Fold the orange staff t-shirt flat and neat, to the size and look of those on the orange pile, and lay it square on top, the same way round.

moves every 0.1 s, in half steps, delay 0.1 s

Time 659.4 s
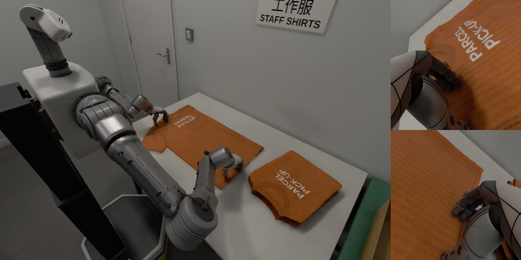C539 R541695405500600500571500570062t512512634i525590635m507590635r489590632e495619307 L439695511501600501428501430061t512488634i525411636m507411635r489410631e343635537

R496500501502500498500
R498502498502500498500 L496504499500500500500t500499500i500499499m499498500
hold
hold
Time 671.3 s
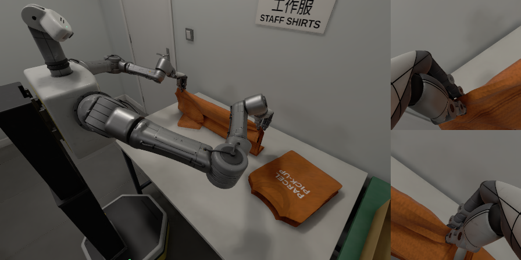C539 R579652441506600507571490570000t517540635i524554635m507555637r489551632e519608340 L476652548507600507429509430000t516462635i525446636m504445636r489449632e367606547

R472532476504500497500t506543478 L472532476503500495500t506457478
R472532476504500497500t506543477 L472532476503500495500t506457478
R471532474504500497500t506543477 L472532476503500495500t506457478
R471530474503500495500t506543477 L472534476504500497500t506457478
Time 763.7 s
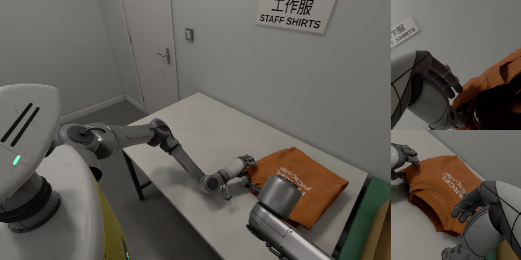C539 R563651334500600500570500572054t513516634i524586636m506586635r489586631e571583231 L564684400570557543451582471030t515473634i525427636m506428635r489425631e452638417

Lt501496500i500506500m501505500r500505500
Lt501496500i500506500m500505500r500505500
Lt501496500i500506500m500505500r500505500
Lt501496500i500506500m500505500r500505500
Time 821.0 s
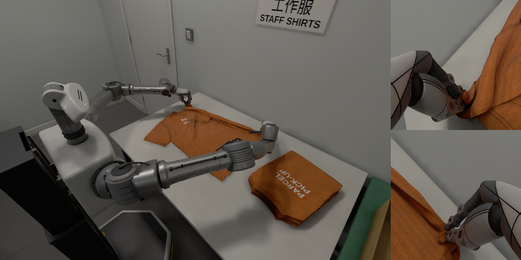C539 R600689471512594532533466588000t517543635i526554636m502552635r488550631e535625366 L483689563525597506406526476000t517457634i526445636m507447636r489449631e367639518

Rt506542477 Lt505461479e518572485
Rt505539480i493478489m503491495r500504501 L498500498t505464481i493523489m498511493r500498500e520562484
Rt501517492i498498499m503505500r500511502 Lt501485493i498503498m499496498r500486502e516536489
Rt496484500i500520501m502524502r500529503 Lt497515500i501478502m501473502r500469502
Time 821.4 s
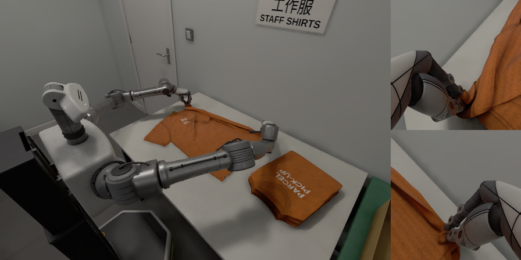C539 R600689471512594532533466588000t517543635i526554636m503552635r488550631e535625366 L483689563525597506406526476000t517457634i526445636m506447636r489448631e368653515

Rt495469499i501535500m502535500r500532500 L498496498t495531500i501469499m501464501r500466502
R497498496t494463500i499533498m502531499 Lt494538500i499472498m502472499r500479499
Rt496478499i498520498m501517499r500510498 L500496498t495531499i497479497m501484498r500491498
Rt499493500i498505499r500508499 Lt497520498i497487498m501495499r500495498
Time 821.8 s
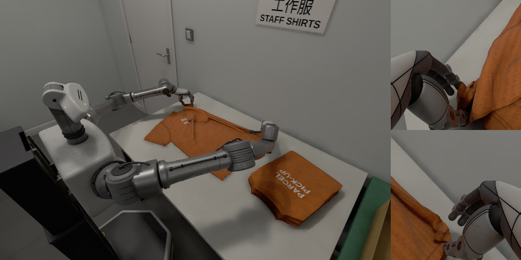C539 R600689471512594532533466588050t513518634i526585636m506585636r488582632e535625366 L482689563525597506406526476047t514480634i526418636m506415637r489415633e368654515

Lt499504500i499496500
Lt501495501i501502501
Rt500501500 Lt501491501
hold
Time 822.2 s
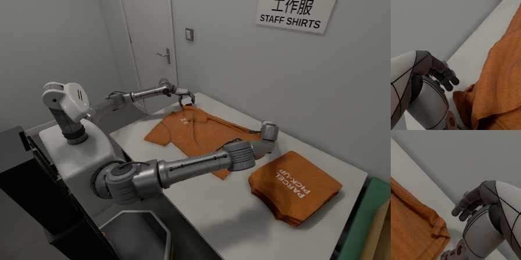C539 R600689471512594532533466588063t512511634i524590635m506590635r488590631e535625366 L483689563525597507406526476069t511494633i524408635m507410636r488410632e368654515

hold
hold
L498496498
hold
R498496498
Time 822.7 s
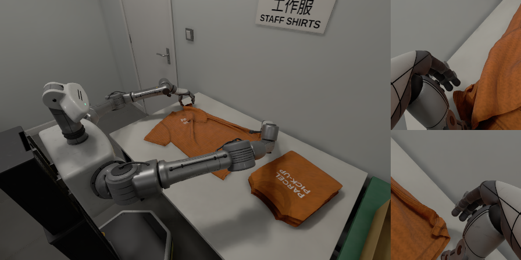C539 R600689471512594532533466588062t512512634i524590635m506590635r488590631e535625366 L483689564525597507406526476062t512488634i525410636m507410636r488410632e368654515

L500496498
R497494496
L498496498
R497496496 L498496498
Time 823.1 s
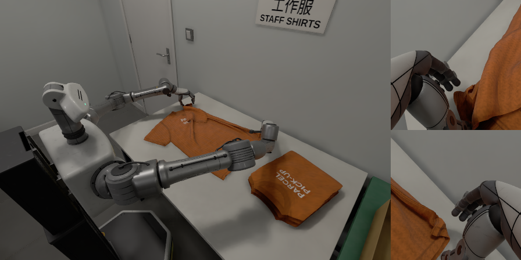C539 R600688471512594532533466588062t512512634i524590635m506590635r488590631e535625366 L483689564525597507406526476062t512488634i525410636m507410636r488410632e368654515

hold
R498496498 L500496498
R497494496 L497494496500498500500
R497488494 L493486497498496502500
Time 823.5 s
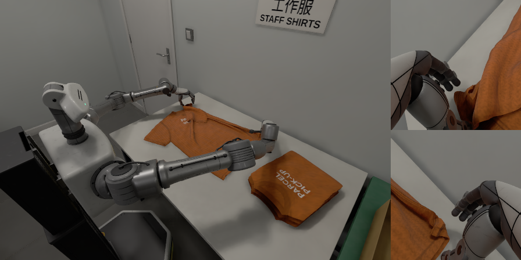C539 R600688471512594532533466588062t512512634i524590635m506590635r488590631e535624366 L483688564525597507406526476062t512488634i525410636m507410636r488410632e368654515

R496482490 L489480498498492502500
R496476489 L489476498499490504500
R496472487 L487474496497488505500
R495470485 L485470496497488505500
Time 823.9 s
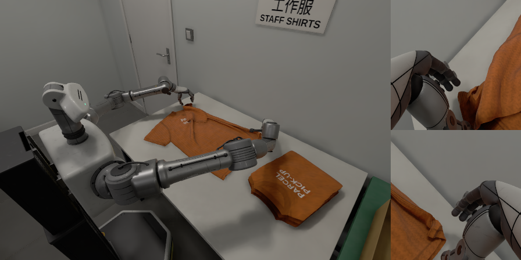C539 R600685470512594532533466588062t512512634i524590635m506590635r488590631e536622364 L481685563522597507407523471062t512488634i525410636m507410636r488410632e367652515

R495468485 L485468494497488507500
R493464483 L483464493497486507500
R491464483 L480462489495484507500
R491462481 L478462488495484507500
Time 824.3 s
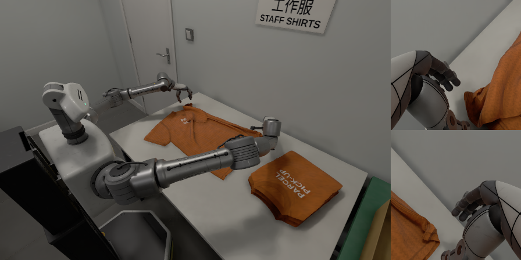C539 R599678467512594532533466588062t512512634i524590635m506590635r488590631e536616361 L478678563518598506410519461062t512488634i525410636m507410636r488410632e365649516

R491462481 L477460486495484507500
R490460479 L475460484497484509500
R488460480 L475460482497484509500
R486460480 L472460478495484509500
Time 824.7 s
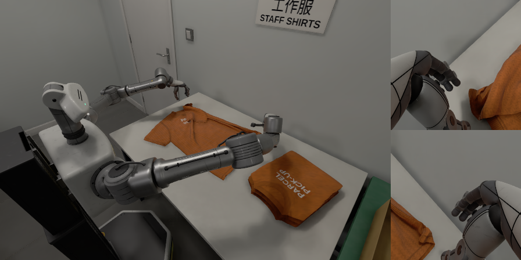C539 R598671463512594532533466588062t512512634i524590635m506590635r488590631e536609356 L473671560512599505414513450062t512488634i525410636m507410636r488410632e363645517

R485460482 L474460476495484507500
R484462480 L472460476495484507500
R485462482 L474462476495486507500
R485464482 L474464476495486507500
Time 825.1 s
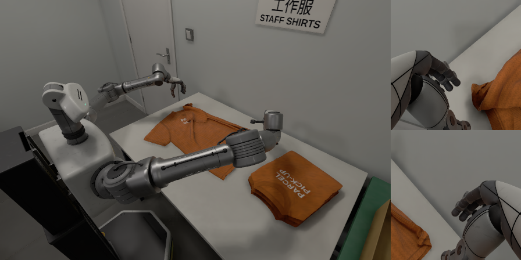C539 R595663459512594532533465588062t512512634i524590635m506590635r488590631e535601351 L467663555507600503420507440062t512488634i525410636m507410636r488410632e360641518

R485468484 L476468476497486507500
R485470484 L478472475497488507500
R487474486 L480474477497490507500
R488476488 L481476481497492505500
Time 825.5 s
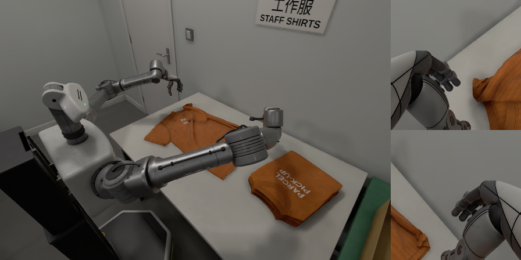C539 R592657457512594532533466588062t512512634i524590635m506590635r488590631e533595347 L462657550502600501426502433062t512488634i525410636m507410636r488410632e359637518

R490482490 L483480485499494504500
R493488493 L490488490498496502500
hold
hold
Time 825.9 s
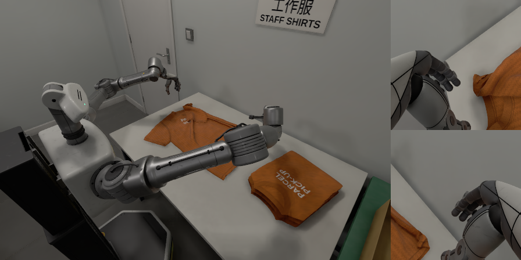C539 R591654455512594532533466588062t512512634i524590635m506590635r488590631e532592345 L460654548500600500429500430062t512488634i525410636m507410636r488410632e358634518

hold
hold
L498498498
R498498500 L498498500
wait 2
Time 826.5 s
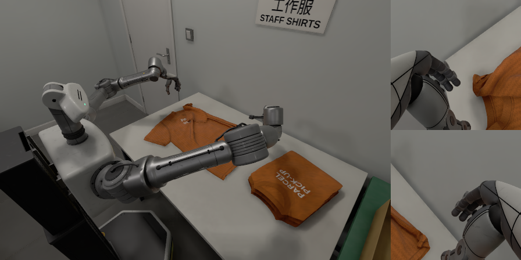C539 R591654455512594532533466588062t512512634i524590635m506590635r488590631e532592345 L460654548500600500429500430062t512488634i525410636m507410636r488410632e358634518

L500498498
hold
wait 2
R494502503502502502500
R489508508505504503500
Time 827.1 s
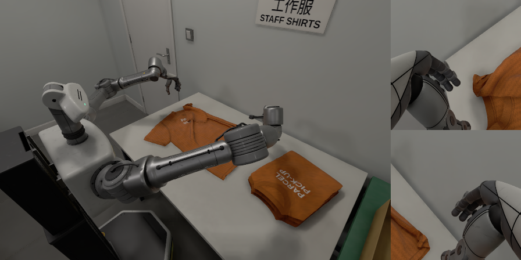C539 R591654455512594532533466588062t512512634i524590635m506590635r488590631e532592345 L460654548500600500429500430062t512488634i525410636m507410636r488410632e358634518

R482512513509508505500
R477514518512510508500
R472516517514512510500
R468516514512516512500
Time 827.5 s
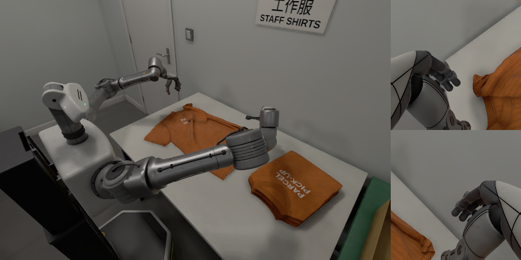C539 R588657458510593536539463584062t512512634i524590635m506590635r488590631e534596344 L460654548500600500429500430062t512488634i525410636m507410636r488410632e358634518

R465516508513518514500e515550479
R460512503511520514500e513554471
R458512489507522517500e512560465 Le504496497
R454504479503522518500e510556462
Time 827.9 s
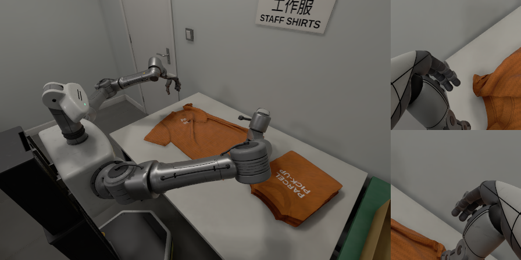C539 R581660461506590543552460575062t512512634i524590635m506590635r488590631e536604338 L460654548500600499429500430062t512488634i525410636m507410636r488410632e358634518

R452500466497520517500e507554458
R447496452493518515500e504554453
R445492440488514514500e500546451
R443488429484512513500e497544446
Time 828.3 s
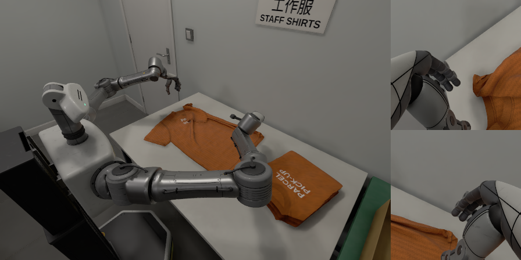C539 R571661454502591542567468567062t512512634i524590635m506590635r488590631e538615328 L460654548500600499429500430062t512488634i525410636m507410636r488410632e358633518

R441484419482508511500e493536448
R440480411479504508500e491532447
R441482407476502504500e489530449
R443482406474500502500e488522455
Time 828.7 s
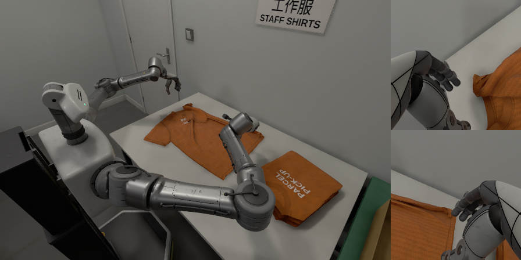C539 R560658438497595531574481565062t512512634i524590635m506590635r488590631e536623316 L460654548500600499429500430062t512488634i525410636m507410636r488410632e358633518

R448482408474498500500e487514462
R451482413473496498500e488510467
R458484422475496498500e491510471
R464488433479496497500e492510477
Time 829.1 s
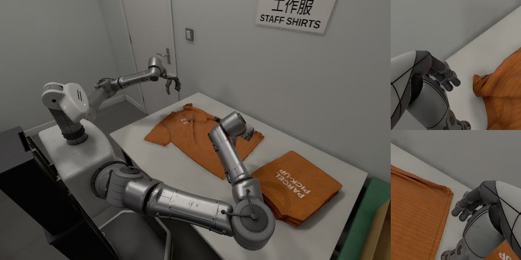C539 R549655418497599514574493567062t512512634i524590635m506590635r488590631e533626305 L460654548500600500429500430062t512488634i525410636m507410636r488410632e358633518

R472488446483496497500e494508487
R481494461487498496500e497508492
R488496478491498497500e500506500
R494496491e501502506
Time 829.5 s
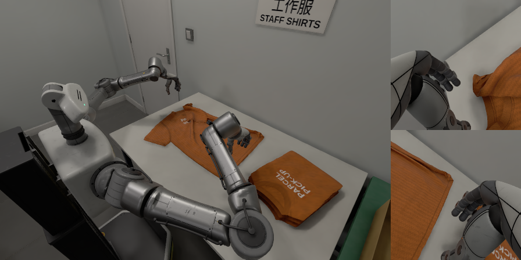C539 R543654406500600502572499570062t512512634i524590635m506590635r488590631e531627300 L460654548500600500429500430062t512488634i525410636m507410636r488410632e358633518

hold
hold
hold
R499506508 L493504485500502500500
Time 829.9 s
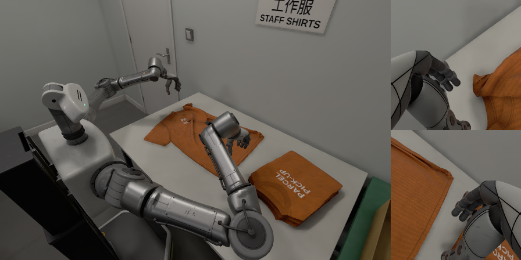C539 R543653404500600500571500570062t512512634i524590635m506590635r488590631e531627300 L460654548500600500429500430062t512488634i525410636m507410636r488410632e358633518

R501514516 L487512472
R502520522 L484520464500504500500
R502524524 L483524460500504500500
R502530526500498500500 L483528458500506500500
